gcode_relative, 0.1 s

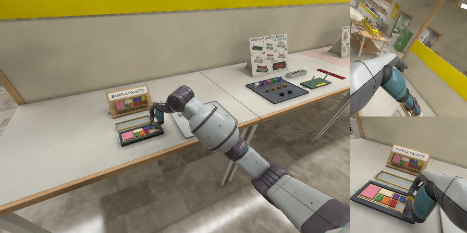R 775 -153 33, 0 33 -94, 100 0 0, 6, tips 24 38 133, 27 74 136, 9 55 79. L 621 100 580, 76 -48 -44, -53 -85 0, 119, tips 21 14 152, 30 -130 154, 6 -130 154. Head -23 40. Camera 210 -33 565, 70 -30 -65, -39 -92 0

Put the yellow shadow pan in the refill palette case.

T1 G91 G1 X0.4 Y0.8 Z-1.4 A0.0 B0.0 C-0.5 S0.0
